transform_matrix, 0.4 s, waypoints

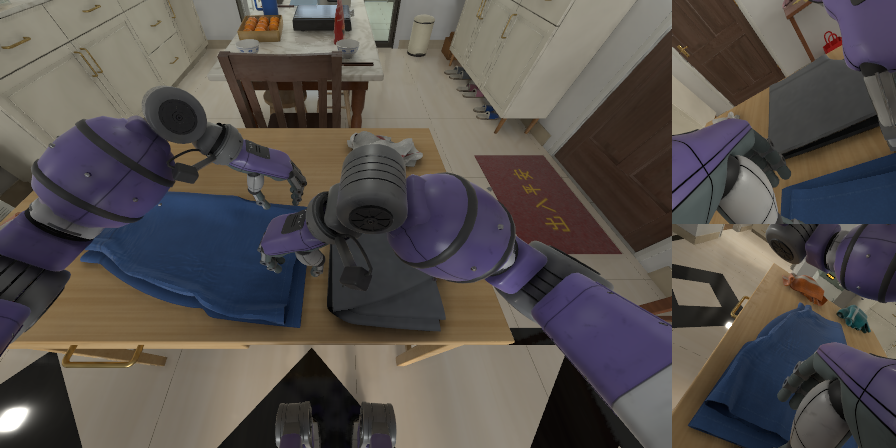R 353 68 849, 1 0 -100, 19 98 0, 49, tips 14 15 124, 21 79 126, 4 79 126, -12 79 122. L 502 115 849, 0 0 -100, -27 96 0, 44, tips 15 -18 125, 21 -76 126, 4 -76 125, -12 -77 122. Base. Head 0 54. Camera 182 0 1216, 58 0 -81, 0 -100 0
right matrix: -0.981 0.193 0.005 0.353 0.193 0.981 -0.004 0.068 -0.006 -0.003 -1.000 0.849; gripper: 0.049; thumb: 0.014 0.015 0.124; index: 0.021 0.079 0.126; middle: 0.004 0.079 0.126; ring: -0.012 0.079 0.122
left matrix: -0.963 -0.268 0.004 0.502 -0.268 0.963 0.000 0.115 -0.004 -0.001 -1.000 0.849; gripper: 0.044; thumb: 0.015 -0.018 0.125; index: 0.021 -0.076 0.126; middle: 0.004 -0.076 0.125; ring: -0.012 -0.077 0.122
base: 0.000 0.000 0.000
head: 0.000 0.951

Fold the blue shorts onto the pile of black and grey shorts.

right matrix: -1.000 0.019 0.001 0.331 0.019 1.000 -0.003 0.102 -0.001 -0.003 -1.000 0.838; gripper: 0.063; thumb: 0.015 0.006 0.124; index: 0.021 0.088 0.126; middle: 0.004 0.088 0.125; ring: -0.012 0.089 0.122
left matrix: -0.999 -0.034 0.003 0.500 -0.034 0.999 -0.003 0.108 -0.003 -0.003 -1.000 0.839; gripper: 0.056; thumb: 0.015 -0.009 0.125; index: 0.021 -0.084 0.126; middle: 0.004 -0.085 0.125; ring: -0.012 -0.085 0.122
base: 0.000 0.001 0.000
head: -0.008 0.951
